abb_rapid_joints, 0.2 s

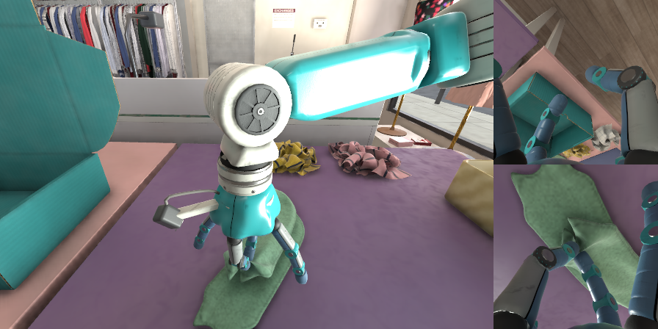R joints 66 37 -81 112 69 -81 132, 349 -109 854, -1 0 -100, 73 -68 -1, 0, tips 0 -5 124, 77 0 122, 0 7 123, -76 0 122. L joints 68 77 -38 144 111 -101 65, 267 266 1102, 1 1 -100, -94 33 -1, 30, tips 0 22 123, 95 0 110, 0 -21 123, -93 0 111. Torso joints 490. Base. Head -22 28. Camera 161 -34 1111, 82 -33 -47, -37 -93 0
T_ROB_R: MoveAbsJ [65.9,37.2,-81.4,112.0,69.3,-81.1,131.7], vmax, fine, tool0;
T_ROB_R: g_MoveTo 0.0;
T_ROB_R: Set_thumb [0.0,-4.8,124.3];
T_ROB_R: Set_index [76.5,0.0,121.8];
T_ROB_R: Set_middle [0.0,7.0,123.2];
T_ROB_R: Set_ring [-75.6,0.0,121.8];
T_ROB_L: MoveAbsJ [67.8,77.2,-38.0,143.8,111.1,-100.9,65.0], vmax, fine, tool0;
T_ROB_L: g_MoveTo 29.7;
T_ROB_L: Set_thumb [0.0,21.7,123.2];
T_ROB_L: Set_index [95.0,0.0,109.7];
T_ROB_L: Set_middle [0.0,-21.3,123.1];
T_ROB_L: Set_ring [-93.1,0.0,111.3];
Set_torso [489.6];
Set_base [0.0,0.0,0.0];
Set_head [-22.0,28.0];

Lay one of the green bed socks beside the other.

T_ROB_R: MoveAbsJ [65.0,35.1,-82.3,111.2,67.5,-80.9,133.1], vmax, fine, tool0;
T_ROB_R: g_MoveTo 0.4;
T_ROB_R: Set_thumb [0.0,22.0,103.6];
T_ROB_R: Set_index [75.8,0.0,122.2];
T_ROB_R: Set_middle [0.0,-26.7,93.9];
T_ROB_R: Set_ring [-75.5,0.0,121.8];
T_ROB_L: Set_index [96.5,0.0,108.2];
T_ROB_L: Set_middle [0.0,-21.4,123.2];
T_ROB_L: Set_ring [-96.0,0.0,108.5];
